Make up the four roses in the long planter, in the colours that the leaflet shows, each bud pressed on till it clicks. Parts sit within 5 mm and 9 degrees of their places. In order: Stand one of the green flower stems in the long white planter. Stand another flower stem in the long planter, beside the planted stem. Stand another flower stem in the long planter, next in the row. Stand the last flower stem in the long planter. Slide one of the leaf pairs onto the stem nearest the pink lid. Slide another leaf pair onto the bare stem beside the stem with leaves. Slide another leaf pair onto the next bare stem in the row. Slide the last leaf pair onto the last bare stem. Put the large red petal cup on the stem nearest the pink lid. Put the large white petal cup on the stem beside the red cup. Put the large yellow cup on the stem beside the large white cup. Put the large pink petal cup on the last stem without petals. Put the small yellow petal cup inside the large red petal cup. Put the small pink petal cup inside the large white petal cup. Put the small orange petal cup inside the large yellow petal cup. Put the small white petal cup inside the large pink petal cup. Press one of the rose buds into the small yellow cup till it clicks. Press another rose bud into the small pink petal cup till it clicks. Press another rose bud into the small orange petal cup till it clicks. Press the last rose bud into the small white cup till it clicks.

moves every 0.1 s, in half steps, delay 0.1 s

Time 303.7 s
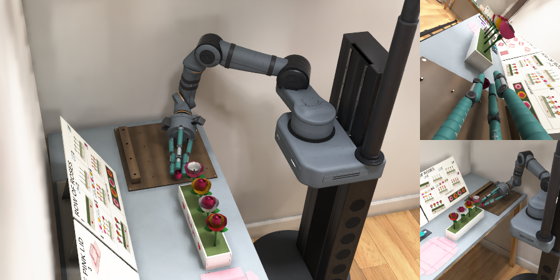C540 R478825603497523403500403477027e501753671

hold
hold
R500504500
R500506500
R500508500
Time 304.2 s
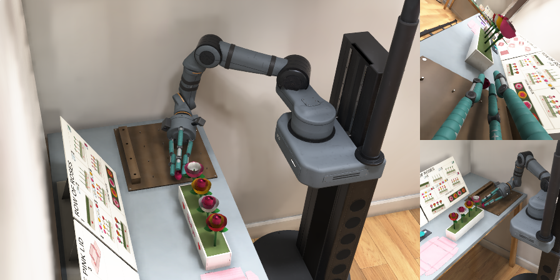C540 R478825603497523403499403477027e500754671

R500508500
R500508500
R500508500
R500508500
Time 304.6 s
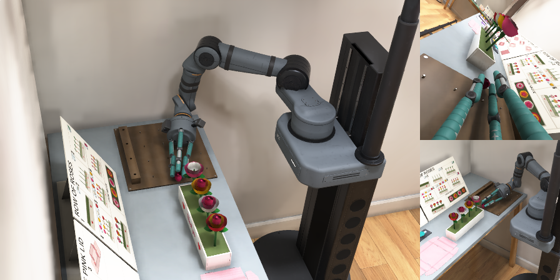C540 R478827603497522403499403478027e500755671

R500500500
hold
hold
hold
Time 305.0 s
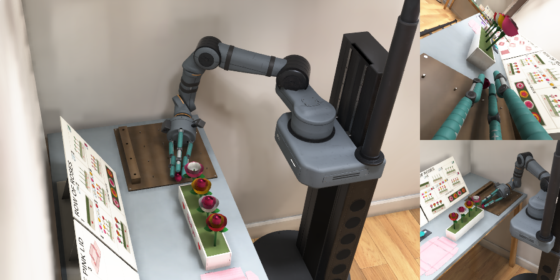C540 R478827603497523403500403477027e500755671

hold
hold
R500500500500500500513
hold
hold
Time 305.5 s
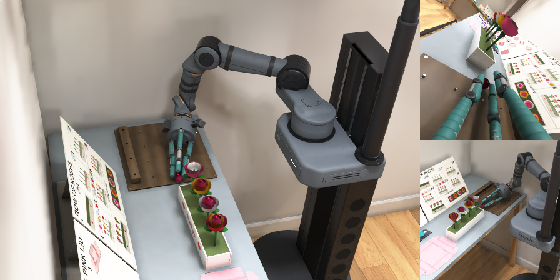C540 R478827603497523403500403477033e500755671

hold
hold
hold
R500484500504500499500
R500468500510498500496
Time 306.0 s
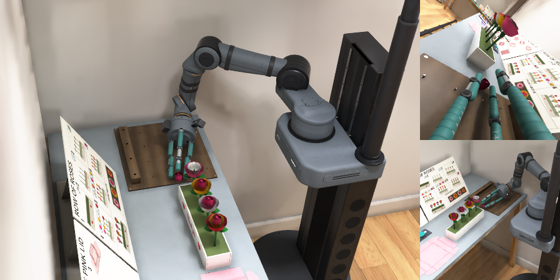C540 R478827603497523403499403477040e500753671

R500472498530494502500
R501486496553492503500
R499496494566490506500
R501500496571490505500
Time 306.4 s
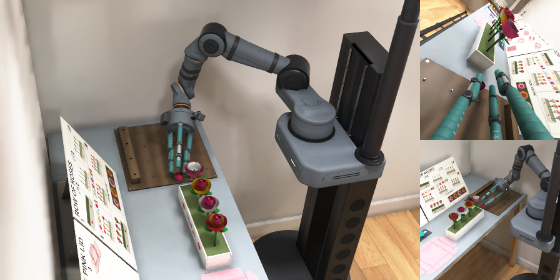C540 R478822603500549413502413451036e506730662

R500502500571490505500
R498502502571490505500
R498500502572490505500
R496498501572490505500
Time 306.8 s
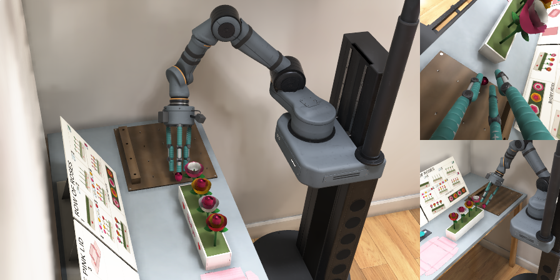C540 R478822603503586448510448415036e513710643

R496496501564492506500
R496498501556492506500
R495504503544494503500
R495508503530496502500
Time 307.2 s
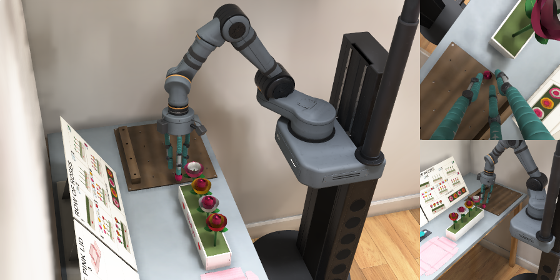C540 R478821603501599489517489402036e514704625

R497514503518498502500
R502514502
R502510500
hold
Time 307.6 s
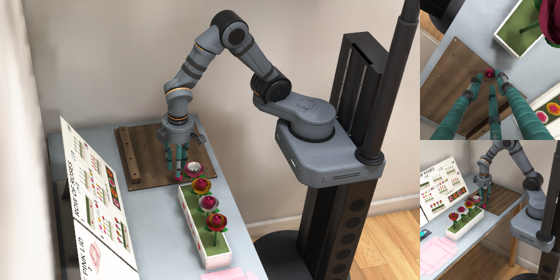C540 R478824603500600499517500402036e512705621

hold
hold
hold
R504510499
R509518496
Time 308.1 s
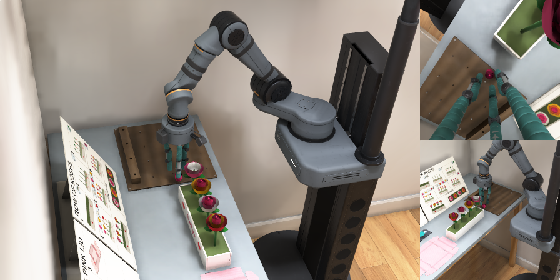C540 R478824603500600500517500402036e512706620

R509520498
R504516499
hold
hold
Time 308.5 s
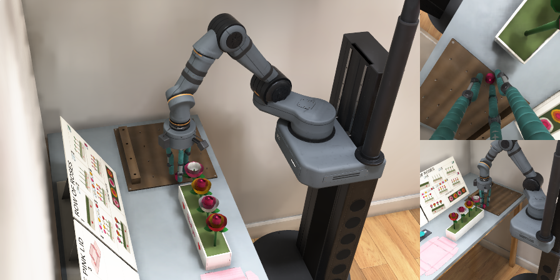C540 R479828603500600500517500402036e511707619

hold
R500500500500500498483
hold
hold
hold
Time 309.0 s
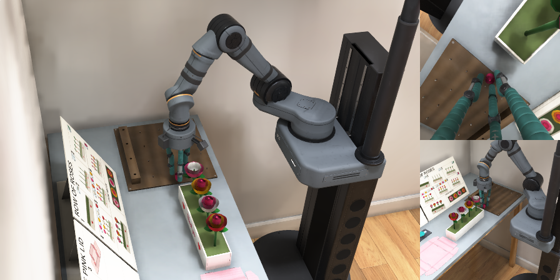C540 R479828602501600500518500402024e510707619

hold
hold
R500500500500500500495
hold
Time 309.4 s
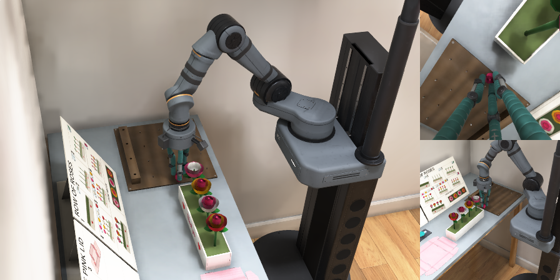C540 R479828602501600500518500402022e510707619

hold
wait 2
R500478500
R500452500
R500424498
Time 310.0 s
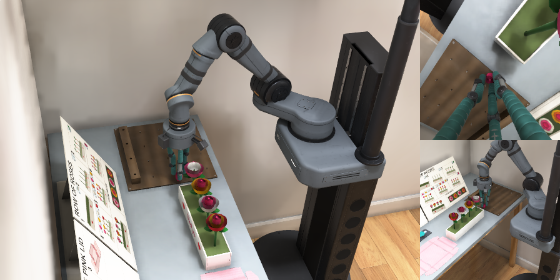C540 R479823602500600500517500402022e513705621

R501408494502500500500
R506402483
R513404468
R522408445
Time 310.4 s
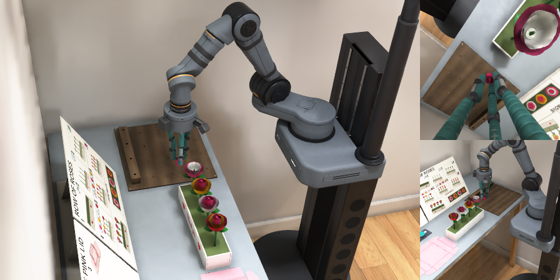C540 R480805600500600500517500402022e524697623

R530412427
R532422417
R532438419
R526470438
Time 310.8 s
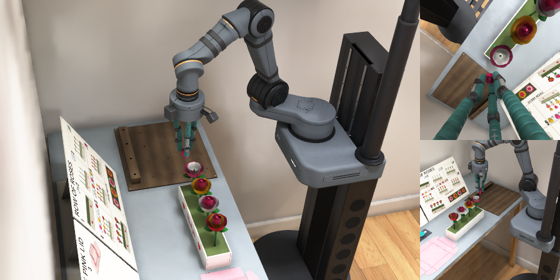C540 R486787585500600500518500402022e531695618

R517498459
R509514477
R504516493
R500510498
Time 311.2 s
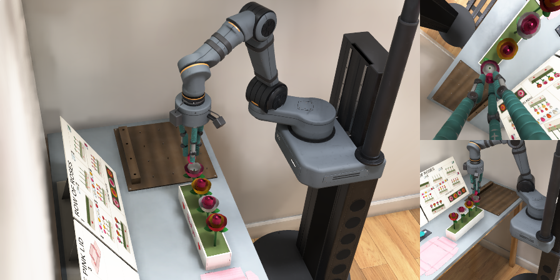C540 R490787577501600501518501402022e530695615

R500504500
hold
hold
hold
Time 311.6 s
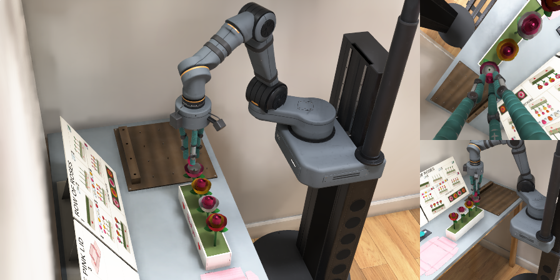C540 R490787577501600500518500402022e530695615

R502500500
R504504499
R507506497
R507506497
R507506497
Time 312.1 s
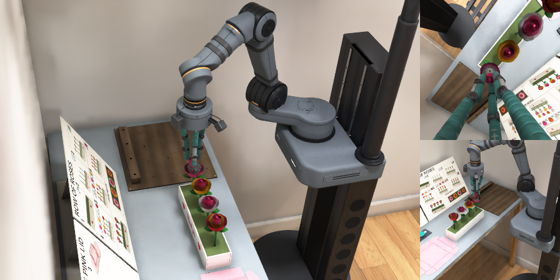C540 R491789576500600500518500402022e531695615

R507508497
R504510499
R502510498
R500508500
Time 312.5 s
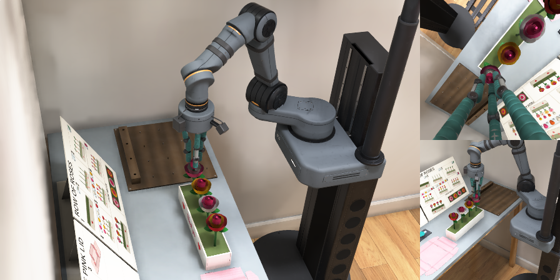C540 R492790576501600500518500402022e531695614

R500508500
R500510500e495506505
R500510500
R500508500
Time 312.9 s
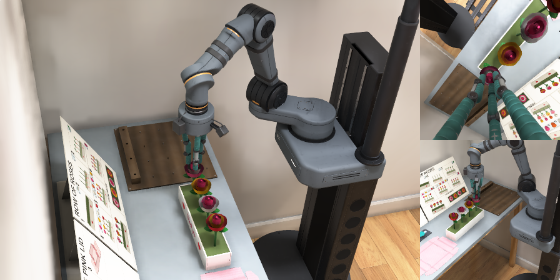C540 R492792576500600501518501402022e530696614

R500504500
hold
hold
hold
R500502500
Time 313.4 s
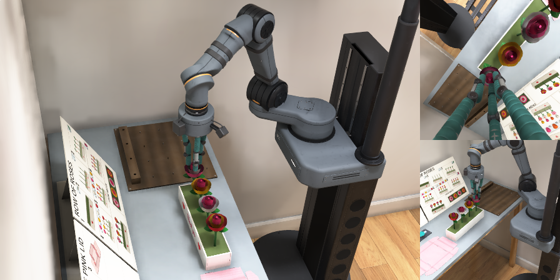C540 R492793576500600500518500402022e530696614

R500504500
R500506500
R500508500
R500510500
R500512500
R500514500
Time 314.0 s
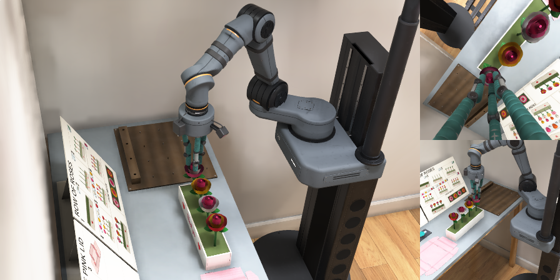C540 R492793576500600500518500402022e530696614

R500516500
R498502500500500500500
R500500500
R500502500
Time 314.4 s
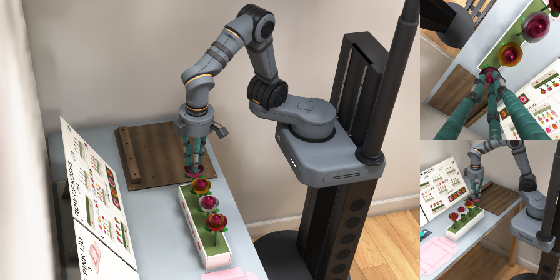C540 R492793576500600500518500402022e530696614

hold
hold
hold
R500502500500500500510
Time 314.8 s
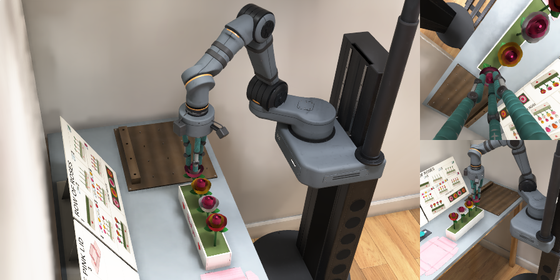C540 R492793576500600500518500402022e530696614

R500502502500500500509
hold
R500500500
hold
